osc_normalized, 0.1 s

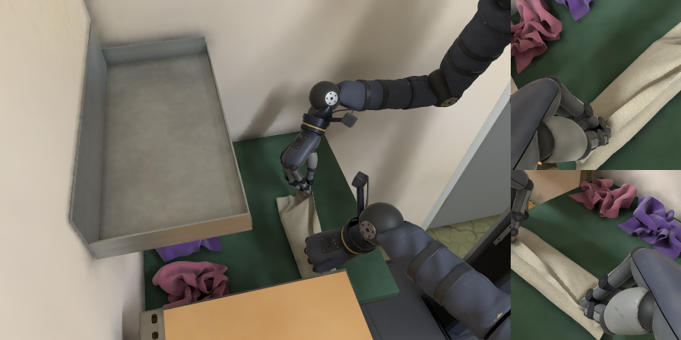R 436 -225 73, -11 39 -91, 96 27 -1, 0, tips 15 44 124, 23 48 125, 7 45 124, -13 47 122, -28 49 109. L 454 -51 56, -28 -10 -96, -93 29 24, 0, tips 16 -46 124, 22 -52 126, 7 -47 125, -12 -47 122, -28 -49 109. Camera 713 286 818, -18 -62 -76, -96 28 -1

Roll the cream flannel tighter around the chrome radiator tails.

[0.000, 0.000, 0.000, 0.000, 0.000, 0.000, 1.00, 0.000, 0.000, 0.000, 0.000, 0.000, 0.000, 0.000, 0.000, 0.000, 0.000, 0.000, 0.000, 0.000, 0.000, 0.000, -0.003, 0.000, 0.010, -0.007, -0.022, 0.014, 0.99, -0.012, 0.118, 0.050, 0.007, -0.076, 0.032, 0.000, -0.056, 0.013, 0.000, -0.031, 0.000, 0.000, -0.019, 0.000]
